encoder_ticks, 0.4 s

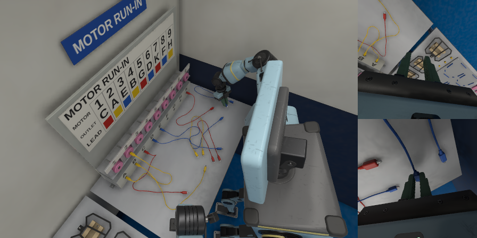R joints 25 107 -52 94 114 -67 -151, 188 -624 846, -38 16 -91, -67 -72 16, 12. L joints 136 51 -83 127 -68 101 -93, 362 203 1144, 10 2 -100, -15 99 0, 30. Torso joints 446. Base. Camera 355 273 1910, 10 -56 -83, -99 -17 -1
2332,3260,1457,3114,3348,1288,326,12,3594,2623,1105,3492,1277,3192,994,30,446,0,0,2048

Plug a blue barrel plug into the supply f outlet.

2334,3307,1489,3234,3377,1479,848,0,3594,2622,1105,3491,1277,3192,994,30,446,0,0,2048
